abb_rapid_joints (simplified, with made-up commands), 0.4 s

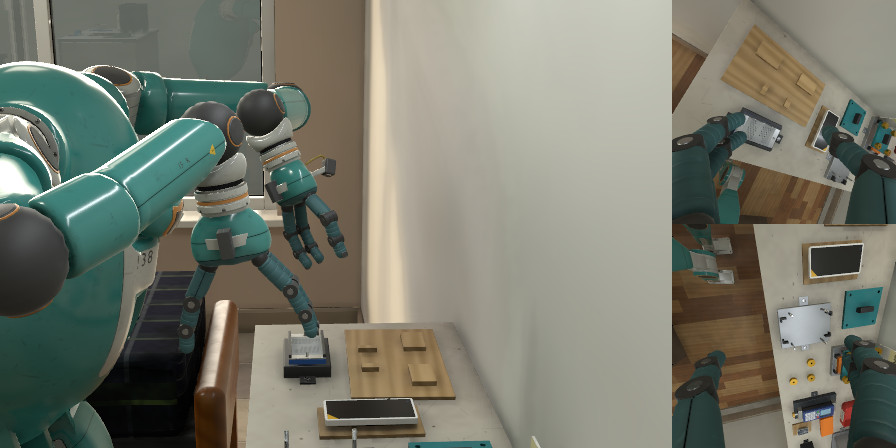R joints 42 85 -13 143 90 -99 66, 319 -297 986, 16 -4 -99, 99 -1 16, 126, tips 0 -75 146, 12 74 147, -12 74 147. L joints 86 49 -62 132 -118 89 39, 409 35 976, 42 -21 -88, 42 -82 39, 84, tips 0 51 146, 12 -50 147, -12 -50 146. Torso joints 466. Camera 405 -1263 1391, 2 96 -27, 100 -1 1
T_ROB_R: MoveAbsJ [42.1,84.7,-13.4,142.5,89.9,-99.4,66.5], v10, fine, tool0;
T_ROB_R: g_MoveTo 126.1;
T_ROB_R: Set_thumb [0.0,-74.9,145.6];
T_ROB_R: Set_index [11.5,73.7,146.7];
T_ROB_R: Set_middle [-11.5,73.7,146.7];
T_ROB_L: MoveAbsJ [85.6,48.8,-62.1,131.8,-117.7,88.7,39.4], v10, fine, tool0;
T_ROB_L: g_MoveTo 84.2;
T_ROB_L: Set_thumb [0.0,51.4,145.6];
T_ROB_L: Set_index [11.5,-50.0,146.6];
T_ROB_L: Set_middle [-11.5,-49.9,146.5];
Set_torso [466.5];

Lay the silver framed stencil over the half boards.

T_ROB_R: Set_index [11.5,73.6,146.8];
T_ROB_R: Set_middle [-11.5,73.6,146.8];
T_ROB_L: MoveAbsJ [85.4,51.7,-63.8,134.9,-122.8,85.2,29.2], v40, fine, tool0;
T_ROB_L: g_MoveTo 84.8;
T_ROB_L: Set_thumb [0.0,51.6,145.6];
T_ROB_L: Set_index [11.5,-50.4,146.5];
T_ROB_L: Set_middle [-11.5,-50.3,146.4];
